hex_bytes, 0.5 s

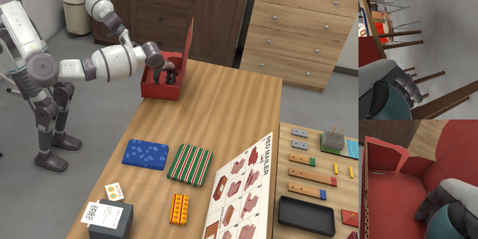R 0 1025 1411, -1 100 0, 67 1 74, 56, tips 21 20 153, 30 96 155, 6 96 154. L -122 1071 1738, 82 54 19, -9 -22 97, 43, tips 21 -27 153, 30 -90 155, 5 -89 154. Base. Camera 1050, 5 66 75, 100 -8 0

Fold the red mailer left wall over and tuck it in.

80280682F80080080087C8008008008008008008008008008117F9807800800800A3B800800800800800800800800800800800800
